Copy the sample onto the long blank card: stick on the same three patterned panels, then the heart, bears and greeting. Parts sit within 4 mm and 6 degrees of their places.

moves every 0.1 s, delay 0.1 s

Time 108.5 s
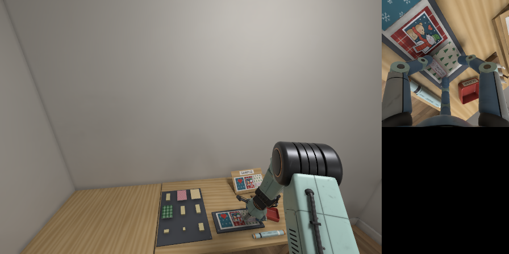C520 R585676378499595532585484551057t500463646i531518647m469519647e567545312

R515495504499498495500
R515499504499499494500
R512503503500499495500
R507506502
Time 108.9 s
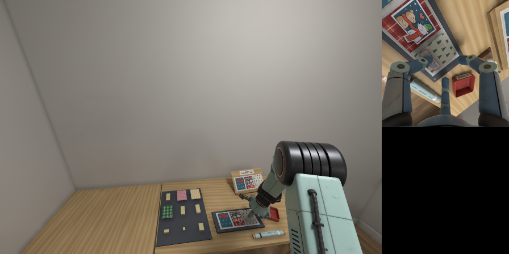C520 R591674379504595532582479553058t500463646i532518647m468518647e567545312

R502507500
hold
R500503500
hold
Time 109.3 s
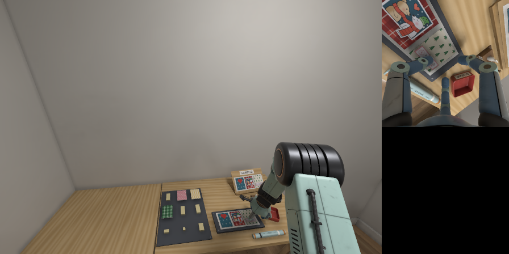C520 R592676380505595532581477554057t500465646i532518647m468518647e568546313

R501503500500500499500t500498501
hold
hold
R500496500500499500500t500491501i506503500m495503500
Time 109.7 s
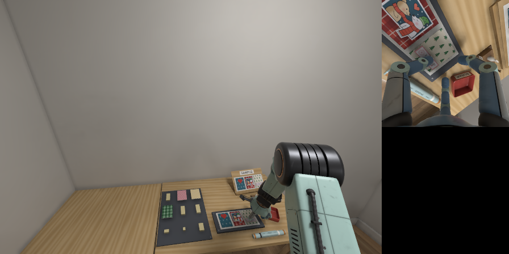C520 R592676380505595532581477554057t500464646i532518647m468518647e568546313

R498488500t500476501i516509500m484509500
R491475501501499501500t500468499i525514500m475514500
R483464502501498502500t500467499i531518500m469518500
R476460503500498503500t500477500i523513500
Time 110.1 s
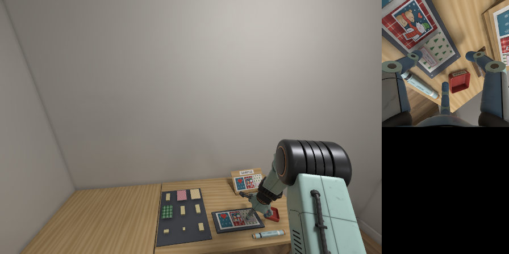C520 R589668380504595532581478555105t500436647i551529648m449529648e567542310

R471463503500498504500i515508499m485509499
R470465503500498504500t500495500
R472468503500498503500
R480474502501498502500
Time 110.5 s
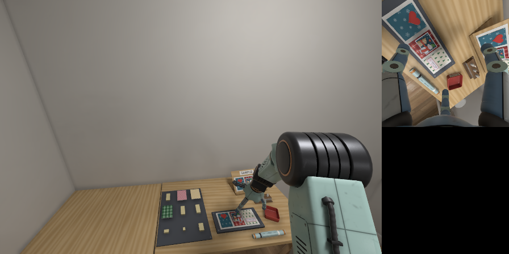C520 R577652381498594533580482557142t500418647i571541647m429541647e560534301

R490484501t500501500
R497492501500500501500t500501500
hold
hold
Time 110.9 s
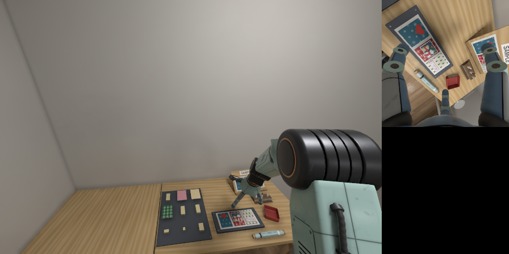C520 R573645382496594533580483558142t500418647i571541647m428541647e557531296

hold
hold
hold
R500500500
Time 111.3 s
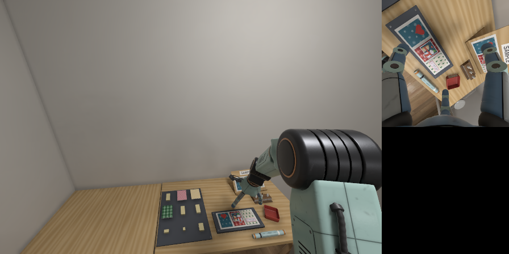C520 R573646382496594533580483558142t500418647i571541647m428541647e557531296

hold
hold
hold
hold
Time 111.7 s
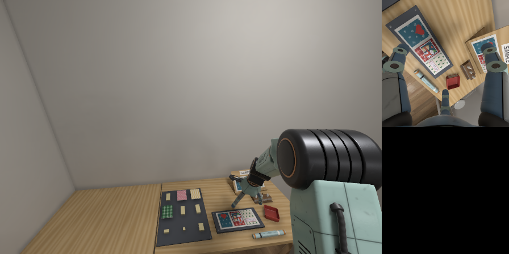C520 R573646382496594533580483558142t500418647i571541647m428541647e557531296

done
